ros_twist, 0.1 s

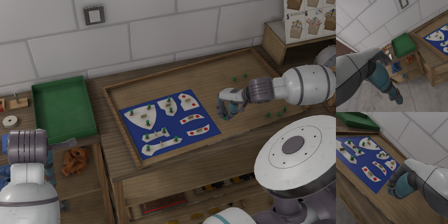R 655 -162 92, 3 0 -100, 98 20 3, 3, tips 21 45 153, 34 67 155, 9 70 154. L 561 562 311, 0 0 -100, -100 0 0, 119, tips 21 14 152, 30 -130 154, 6 -130 154. Base. Camera -179 544 1221, 61 -32 -72, -45 -89 1

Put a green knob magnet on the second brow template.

right_twist: {linear: {x: 0.043, y: 0.219, z: -0.005}, angular: {x: 0.00, y: 0.00, z: 0.00}}
right_gripper: {position: 0.000}
right_thumb: {thumb_x: 0.000, thumb_y: 0.000, thumb_z: 0.000}
right_index: {index_x: 0.000, index_y: 0.000, index_z: 0.000}
right_middle: {middle_x: 0.000, middle_y: 0.000, middle_z: 0.000}
left_twist: {linear: {x: 0.000, y: 0.000, z: 0.000}, angular: {x: 0.00, y: 0.00, z: 0.00}}
left_gripper: {position: 0.119}
left_thumb: {thumb_x: 0.000, thumb_y: 0.000, thumb_z: 0.000}
left_index: {index_x: 0.000, index_y: 0.000, index_z: 0.000}
left_middle: {middle_x: 0.000, middle_y: 0.000, middle_z: 0.000}
cmd_vel: {linear: {x: 0.000, y: 0.000}, angular: {z: 0.00}}
